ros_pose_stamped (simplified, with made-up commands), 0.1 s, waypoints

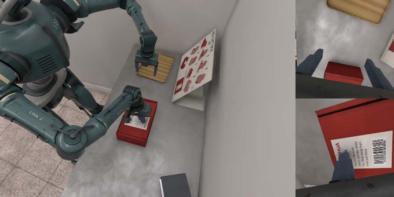R 492 -18 844, 26 0 -97, -97 -3 -26, 0. L 430 240 913, 0 -1 -100, 100 1 0, 90. Base. Camera 595 -441 1658, -12 56 -82, 96 27 5
right_pose: {position: {x: 0.4923, y: -0.0184, z: 0.8441}, orientation: {x: -0.711, y: 0.691, z: -0.093, w: 0.091}}
right_gripper: {position: 0.0000}
left_pose: {position: {x: 0.4300, y: 0.2400, z: 0.9133}, orientation: {x: 0.703, y: 0.711, z: -0.004, w: 0.004}}
left_gripper: {position: 0.0902}
base: {forward: 0.0000, left: 0.0000, turn_left: 0.000}

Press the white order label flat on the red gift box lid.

right_pose: {position: {x: 0.4923, y: -0.0184, z: 0.8341}, orientation: {x: -0.711, y: 0.691, z: -0.093, w: 0.092}}
right_gripper: {position: 0.0001}
left_pose: {position: {x: 0.4305, y: 0.2392, z: 0.9136}, orientation: {x: 0.703, y: 0.711, z: -0.004, w: 0.004}}
base: {forward: 0.0006, left: 0.0003, turn_left: -0.001}
